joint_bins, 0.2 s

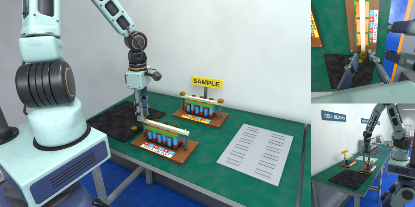R joints 132 -22 128 137 32 33 -139, 351 5 900, 0 0 -100, -94 -33 0, 35. Torso joints 355. Base. Camera -180 -523 1300, 68 59 -44, 63 -78 -6

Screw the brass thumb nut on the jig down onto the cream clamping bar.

114 122 112 129 142 132 174 24 128 128 128 128
